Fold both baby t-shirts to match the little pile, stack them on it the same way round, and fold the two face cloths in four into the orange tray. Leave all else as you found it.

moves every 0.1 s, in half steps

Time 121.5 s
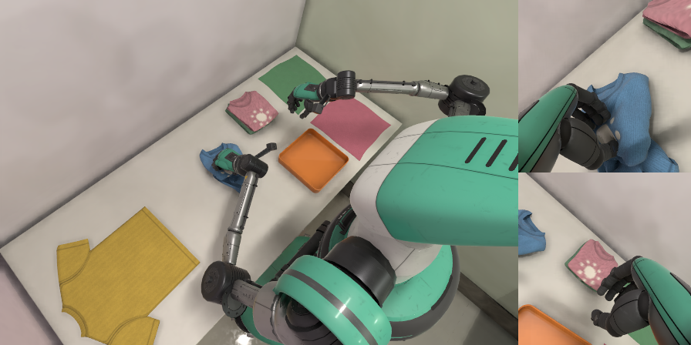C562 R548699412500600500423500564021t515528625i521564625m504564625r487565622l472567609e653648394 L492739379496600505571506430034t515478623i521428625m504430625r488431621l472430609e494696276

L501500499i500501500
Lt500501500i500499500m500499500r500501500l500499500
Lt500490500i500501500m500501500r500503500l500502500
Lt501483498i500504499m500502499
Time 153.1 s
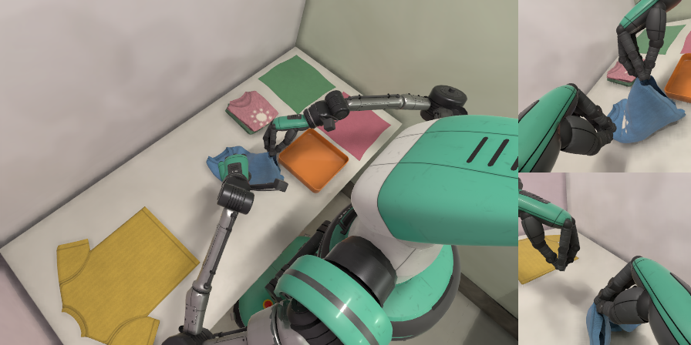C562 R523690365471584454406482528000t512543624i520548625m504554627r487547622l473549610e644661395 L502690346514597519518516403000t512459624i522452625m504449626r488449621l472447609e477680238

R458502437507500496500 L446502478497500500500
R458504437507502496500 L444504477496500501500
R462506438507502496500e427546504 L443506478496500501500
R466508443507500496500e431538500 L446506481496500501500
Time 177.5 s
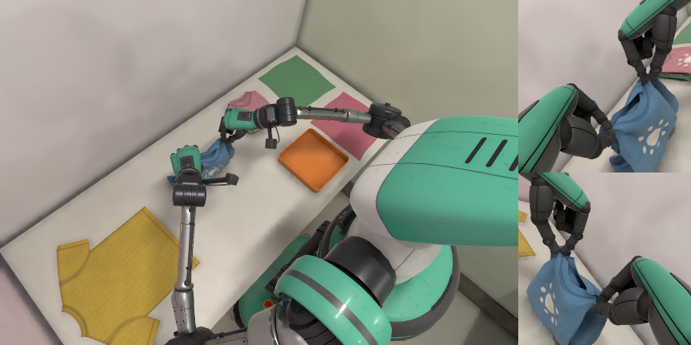C562 R489697378467594497407468518000t513539625i517551626m506545563r490543556l478542551e609680394 L469697357500595533526532409000t516461623i517447624m507455563r490457556l478459551e478682238

R529534470 L529534470
R528534471500500503500 L529532470503502500500
R528534471 L528532471
R528534471501500501500 L526532470503500500500
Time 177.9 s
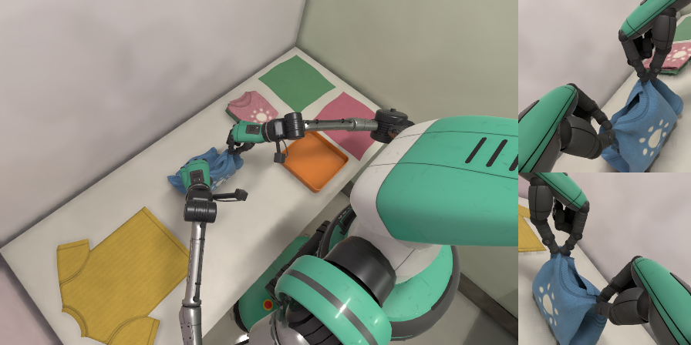C562 R495704372465594498407466518000t513539625i517552626m506545563r490543556l478542551e616683391 L475703351499594534525533409000t516461623i517447624m507455563r490457556l478459551e482683229

R526534470 L528532471
R528534471500498503500 L528534471503500500500
R528534471500500503500 L528534471
R529532470500500503500 L529532470503500500500
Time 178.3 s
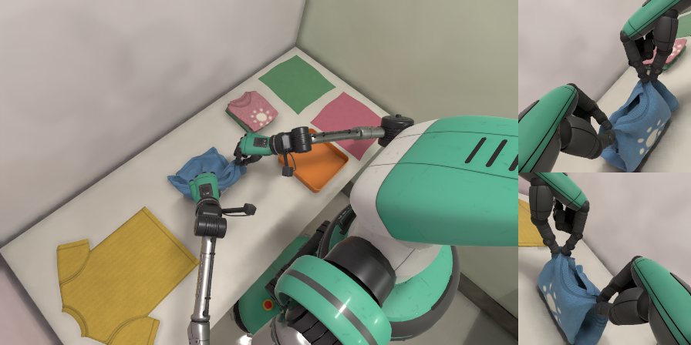C562 R501711366464593498408465517000t513539625i517551626m506545563r490543556l478542551e622686388 L481710346499593536525535410000t516461623i517447624m507455563r490457556l478459551e486683222

R529532470 L529532470
R528534471501500501500 L528534471501500501500
R528536471500500503500 L528534471501500501500
R528536471500500503500e531506482 L528534471503500500500
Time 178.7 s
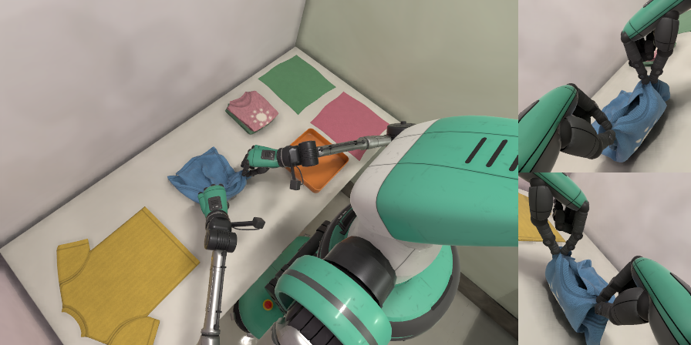C562 R507717361462593498409463517000t513539625i517551626m506545563r490543556l478542551e629689384 L487717340498593537525537410000t516461623i517447624m507455563r490457556l478459551e491683215

R529534470500500503500 L528534471503500500500
R529534470503498503500 L528532471504500501500
R528536471 L528532471
R528534471500500503500 L528534471503500500500
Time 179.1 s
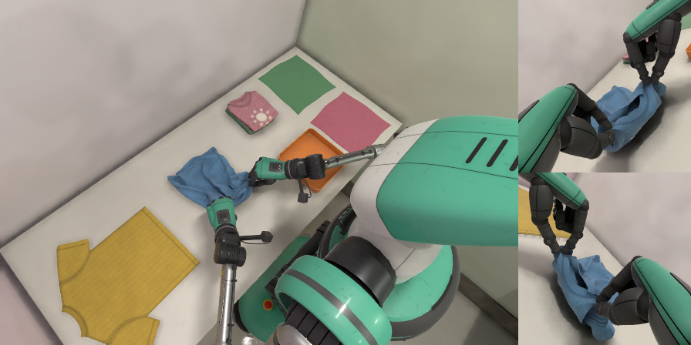C562 R513724355460592499409461516000t513539625i517551626m506545563r490543556l478542551e635690380 L493724334498592540524539411000t516461623i517447624m507455563r490457556l478459551e498683209

R528534471500500503500 L528534471503500500500
R528534471501500504500 L528534471504500501500
R526532473 L525532474
R524528476500500503500 L522528477
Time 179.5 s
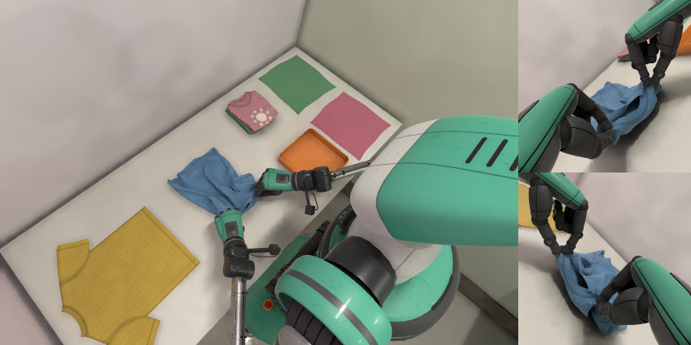C562 R518731349458591499410459517000t513540625i517551626m506545563r490543556l478542551e641692374 L498731329497591542524541412000t516461623i517447624m507455563r490457556l478459551e506683204

R518522481 L518522481501500501500
R512518487 L514516486
R507510493 L507510493
L503504497
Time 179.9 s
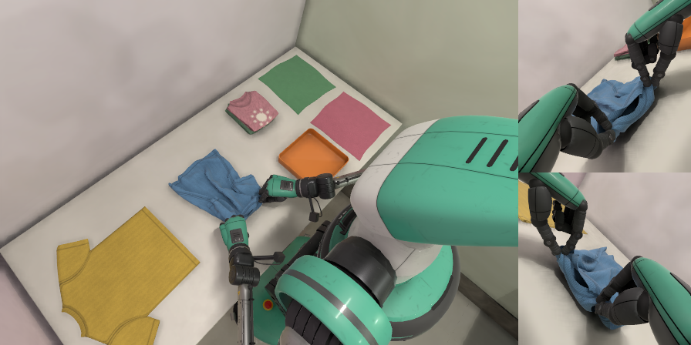C562 R521735346457590499411458517000t513540625i517551626m506545563r490543556l478542551e644693370 L501734326497590543524542413000t516461623i517447624m507455563r490457556l478459551e511683201

hold
R500500500
hold
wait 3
R500500500501500501500
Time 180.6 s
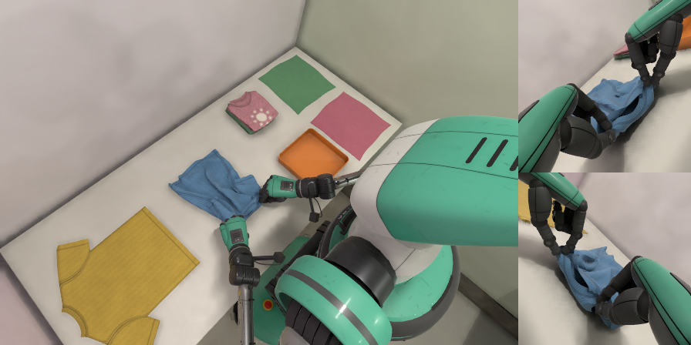C562 R521735346457590499411458517000t512540625i517551626m506545563r490543556l478542551e644693370 L501735326497590543524542412000t516461623i517447624m507455563r490457556l478459551e511683201

hold
hold
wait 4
R503502497 L501502499
R504504496 L503504494
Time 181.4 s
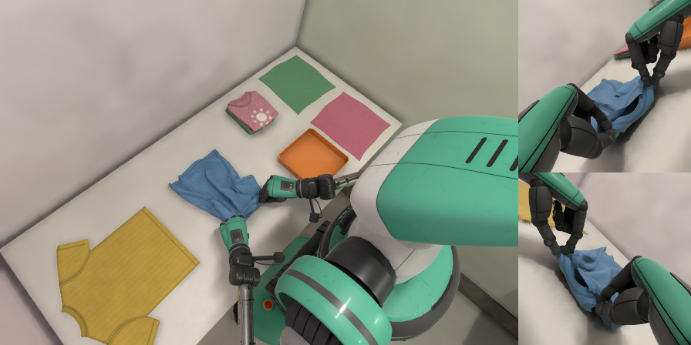C562 R522735346457590500411457516000t512540625i517551626m506545563r490543556l478542551e645693370 L501735326497590543524542412000t516461623i517447624m507455563r490457556l478459551e511683201

R508506494 L506508491501498499500
R510508493 L507510490
R514512491 L507512487
R514514491 L507512487
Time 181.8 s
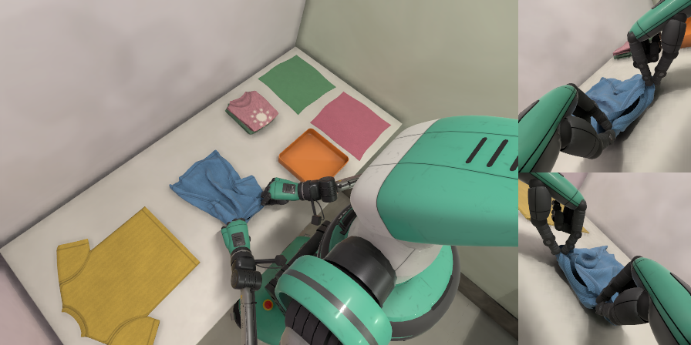C562 R524737345457590500411457516000t512540625i517551626m506545563r490543556l478542551e647693368 L503737324497590543525543413000t516461623i517447624m507455563r490457556l478459551e514683200

R513514493 L507512487
R511512491 L507512487
R510508493 L507510490
R507506496 L504508493
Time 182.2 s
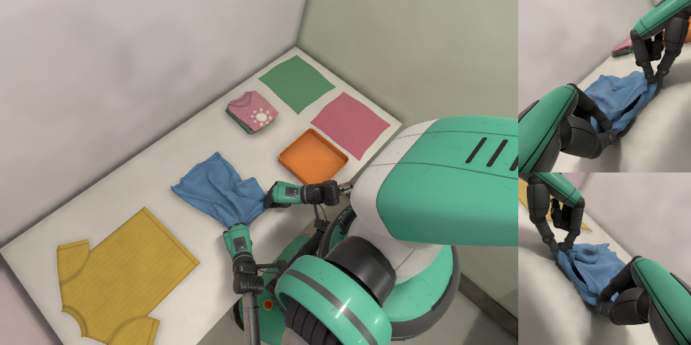C562 R526739343457590500411457516000t512540625i517551626m506545563r490543556l478542551e649693366 L504739321497590543525542413000t516461623i517447624m507455563r490457556l478459551e517683198

R503504497
R501502499
hold
hold
Li503515494
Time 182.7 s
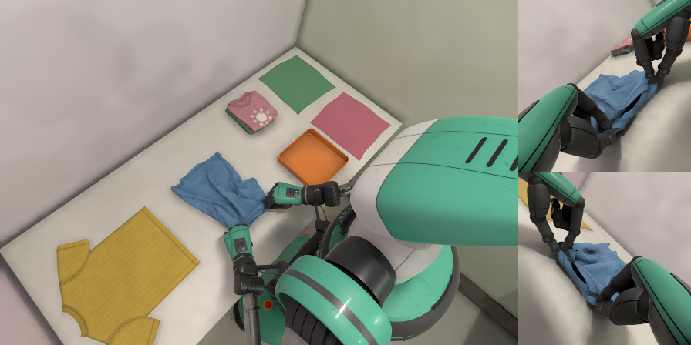C562 R526740343457590500411457517000t512540625i517551626m506545563r490543556l478542551e649693366 L504740321497590543525542413000t516461623i517447624m507455563r490457556l478459551e517682198

Rt505515494i502487494m500500502r500499502l500499501 Lt500490496i501509496m500500502r500500502l500500501
Rt504500498i499504500m500499507r500499504l501497503 Lt499502500i499497500m500503504r501503503l501502503
Rt504489499i498516501m500500508r500497507l501498507 Lt498510501i497489501m499500508r501503507l501502507
Rt504487500i498515500m500500506r500498508 Lt499512501i499487501m499500508r500502507
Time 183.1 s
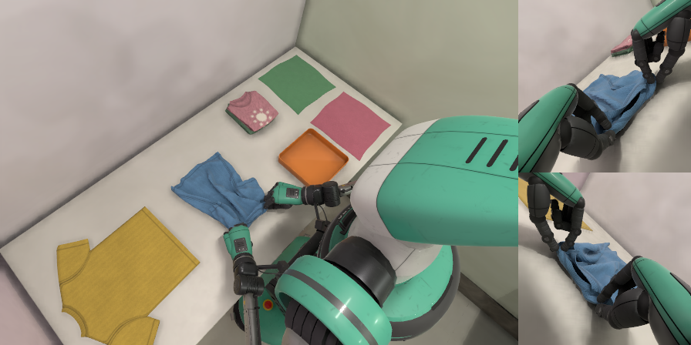C562 R526740343457590500411457516000t514538624i516555626m506544569r490541560l479539554e649693366 L504740321497590543525542413000t516463623i516444624m507457567r490460560l479460555e517682198

Rt502487500i499513499l500500504 Lt499510501i499489501m499500505r500500506
Rt500495500i500504499m500500502r500500502l500500502 Lt499504500i499496500m500501503l500500502
Rm500500502r500500501 Lt500501500m500500502
Ri500499500l500500501
hold
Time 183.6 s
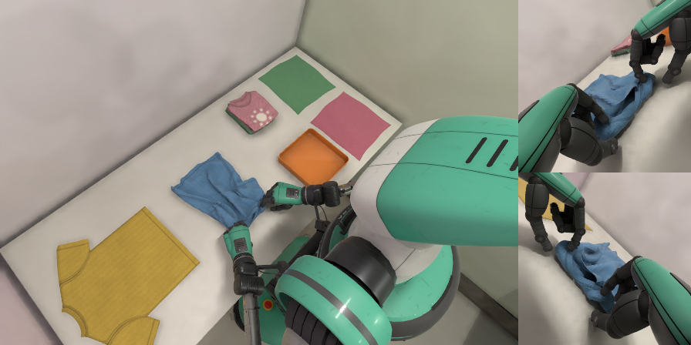C562 R526740343457590500411457516013t515527624i515566625m506544574r490540566l478539559e649693366 L504740321497590543525542413013t515473624i515434625m506456574r490460566l479461559e517682198

Rm500499501
Lt500499500
L501498499
R507496496 L506496491
R514492494497500500500 L507494484500502500500
R517486497497500497500 L503488483497502500500
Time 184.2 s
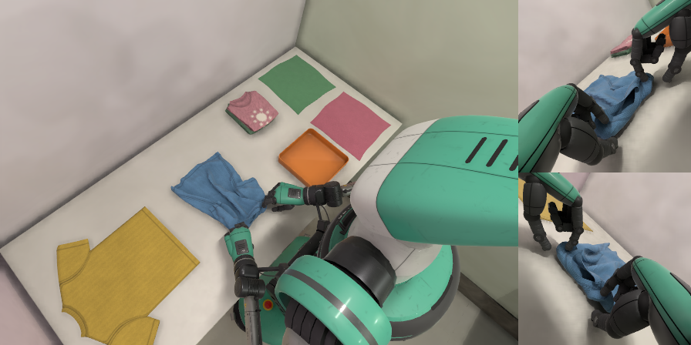C562 R528739342457590499411458517013t515527624i515566625m506543574r490540566l478539559e651692365 L505739319497590543524542413012t515472624i515434625m506456574r490460566l479461559e518681197

R513480501499500496500 L500480486496500499500
R506466506498500493500e495482534 L494466494491500497500
R502458510498500490500 L491458497489500497500
R499456513498500487500 L487456502489500497500
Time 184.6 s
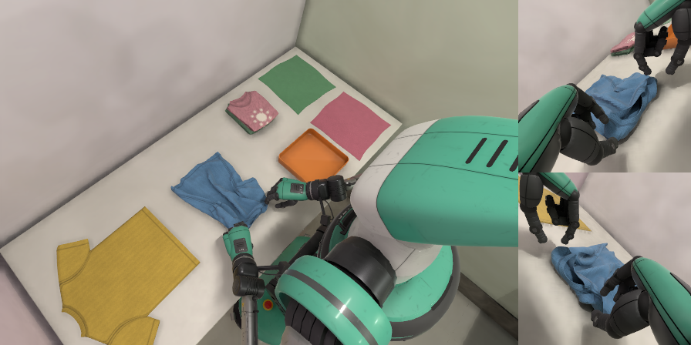C562 R530732344462592498409463517012t515528624i515566625m506543574r490540566l478539559e650688371 L504732317499593538525537410012t515472624i515434625m506456574r490460566l479461559e512676195

R499462513497500486500 L487464502489500497500
R497466517496500487500 L483468503487500496500
R495472523497502489500 L479472507486500497500
R489474528497502489500 L475474515489500497500
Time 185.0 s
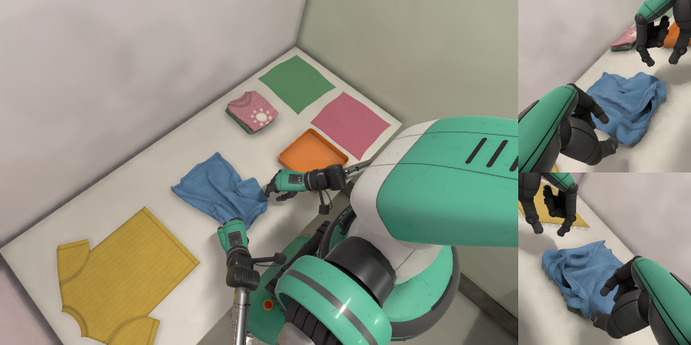C562 R529726347470595496406471519012t515528624i515566625m506543574r490540566l478539559e646686377 L500726318501596529526528407012t515472624i515434625m506456574r490460566l479461559e502671197

R485476533498502487500 L471476519489500497500
R481476540498502487500 L465480522487500496500
R480480544497502489500 L462482525486500497500
R480484544497502489500 L461486526489502497500
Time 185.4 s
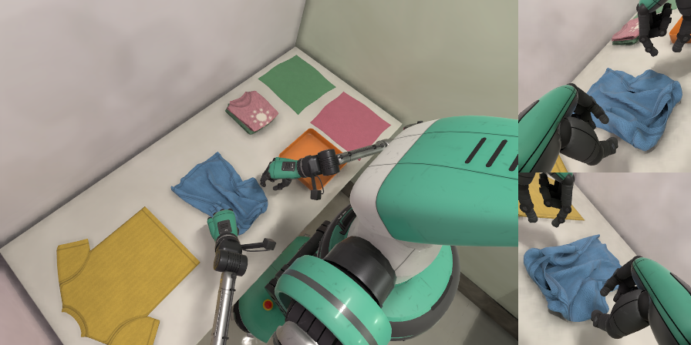C562 R526722355479598495404480520012t515528624i515566625m506543574r490540566l478539559e640685383 L493722322503598521526519405012t515472624i515434625m506456574r490460566l479461559e492670204

R481488540496502490500 L465488525491502497500
R484492534497502492500 L471494522493500499500
R488496527498502493500 L478496517494500500500
R493498516 L487498510
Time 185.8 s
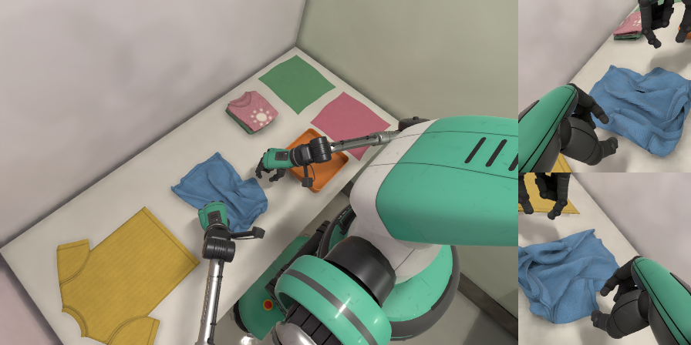C562 R523721361485599494403486521012t515528624i515566625m506543574r490540566l478539559e635684386 L488721326504599516526514404012t515472624i515434625m506456574r490460566l479461559e488673210

L496498504499500499500
hold
hold
R499500501 L497498503500506503500t500504500i500497500
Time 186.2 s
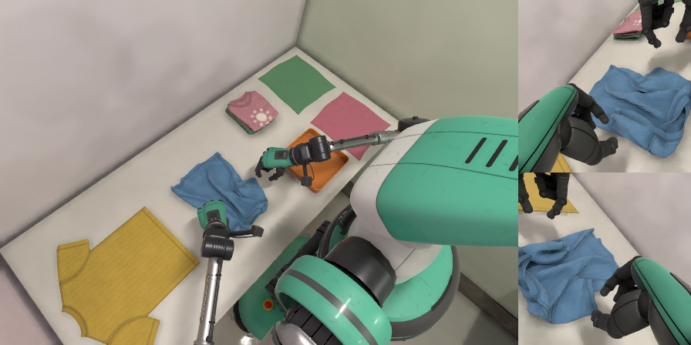C562 R522721362485599494403486521012t515528624i515566625m506543574r490540566l478539559e635684386 L487721326505599515526514404012t515472624i515434625m506456574r490460566l479461559e487674210

R497502503501498499500 L494498506499512501500t500510500i500491500
R493502504 L494500509497518503500t500513500i500487500
R492504506500496497500 L495502511497522503500
R492506506499496496500 L492502514497526503500i500495500
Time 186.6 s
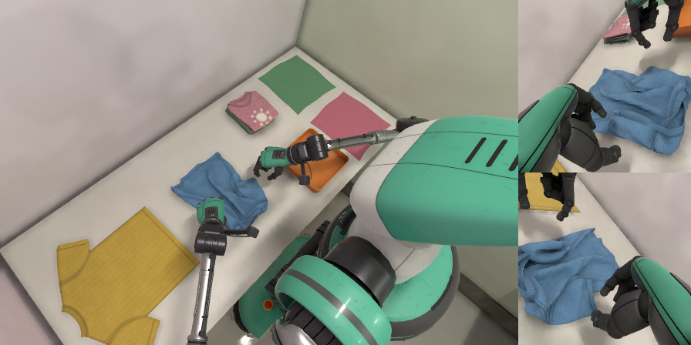C562 R521722363486599494403488519012t515528624i515566625m506543574r490540566l478539559e634684386 L486721328505599513512512402030t515484624i515421625m506456574r490460566l479461559e485673213

R492508506500494494500 L492502517496530501500
R490510504 L493504516494532503500
R489510506501496496500 L493506516494532503500
R489510506501494496500 L493506516496532504500
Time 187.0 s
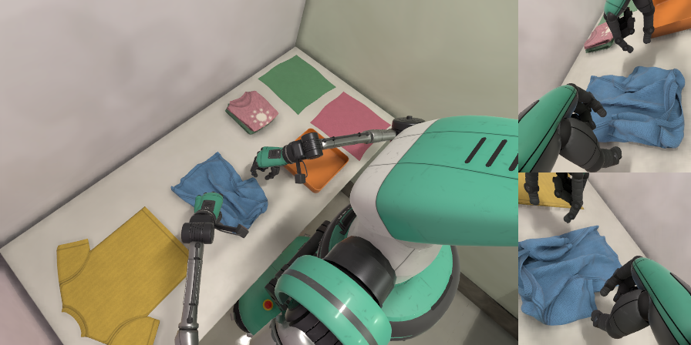C562 R519724364490599494402491516012t515528624i515566625m506543574r490540566l478539559e631685387 L484722331505600508490508401032t515485624i515421625m506456574r490460566l479461559e482675219

R492512506501494496500 L493506516496530504500
R490514504500496497500 L496508516496530504500
R490514504500496497500 L496510516497532503500
R490514504500496494500 L495512514497532503500
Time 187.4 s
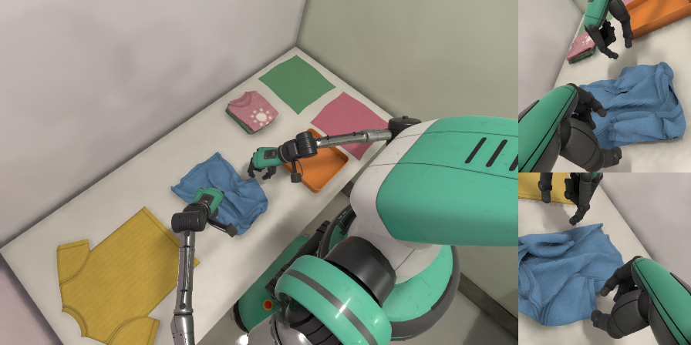C562 R517727365493600494401493512012t515528624i515566625m506543574r490540566l478539559e628685387 L483724334504600504468505405032t515485624i515421625m506456574r490460566l479461559e480678226

R492516506500496494500 L496516513499532504500
R490518504501496496500 L497518514499532504500
R490520504501496496500 L497522514499530504500
R490518504501498496500 L497522514499528504500
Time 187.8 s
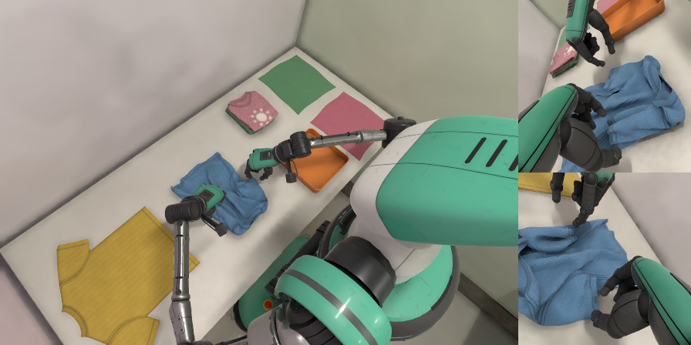C562 R515731366497600495400497509012t515528624i515566625m506543574r490540566l478539559e624686387 L482728337502600502448502415032t515485624i515421625m506456574r490460566l479461559e479681234

R492516503501498496500 L497522511499526504500
R494514503500498497500 L499516510497522503500
R496512501500498497500 L499514507499516501500
hold
